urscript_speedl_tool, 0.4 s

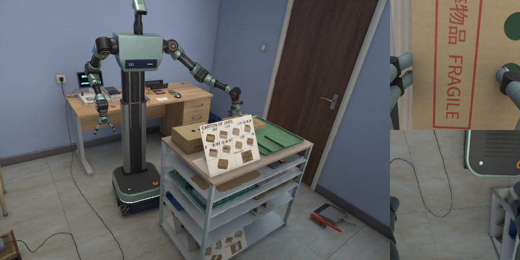R -604 949 1730, 1 100 0, 84 -1 54, 126, tips 0 -75 146, 12 74 147, -12 74 147. L 403 811 1887, 20 97 14, 57 0 -82, 89, tips 0 53 146, 12 -53 147, -12 -53 146. Base. Camera 1751, 4 45 89, 100 -9 0

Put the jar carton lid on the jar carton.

speedl(in_tool([0.000, 0.000, 0.000, 0.00, 0.00, 0.00]), a=5) # right
rq_move(0) # right
set_thumb([0.000, 0.000, 0.000]) # right
set_index([0.000, 0.000, 0.000]) # right
set_middle([0.000, 0.000, 0.000]) # right
speedl(in_tool([-0.061, 0.030, -0.163, -0.23, 0.01, 0.89]), a=5) # left
rq_move(105) # left
set_thumb([0.000, 0.000, 0.000]) # left
set_index([0.000, 0.000, 0.000]) # left
set_middle([0.000, 0.000, 0.000]) # left
set_base([0.000, 0.000, 0.000])
